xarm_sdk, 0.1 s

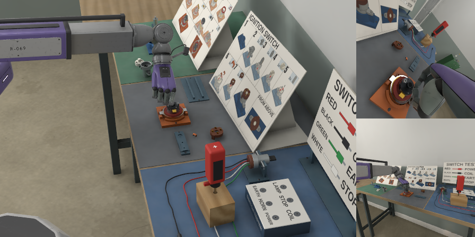R 659 196 51, -12 -5 -99, 38 -93 0, 0, tips 18 39 103, 19 55 103, 7 34 78, -8 30 71, -17 31 63. Base. Camera 1029 -1370 1153, -17 79 -58, 98 19 -3
arm.set_servo_cartesian([659.4, 195.8, 50.8, 180.0, 7.3, 22.2])
arm.set_gripper_position(0)
arm.move_thumb(17.9, 38.8, 103.2)
arm.move_index(19.3, 55.4, 103.2)
arm.move_middle(6.6, 34.0, 78.4)
arm.move_ring(-8.3, 29.6, 71.1)
arm.move_little(-17.1, 30.9, 63.1)
base.move(0.0, 0.0, 0.0)

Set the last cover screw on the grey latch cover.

arm.set_servo_cartesian([659.2, 195.9, 47.9, 180.0, 7.3, 22.1])
arm.set_gripper_position(2)
arm.move_thumb(18.0, 40.0, 102.3)
arm.move_index(19.2, 54.0, 101.9)
arm.move_middle(6.5, 33.9, 78.1)
arm.move_ring(-8.5, 29.7, 69.6)
arm.move_little(-16.3, 31.1, 63.8)
base.move(-0.1, 0.0, 0.0)
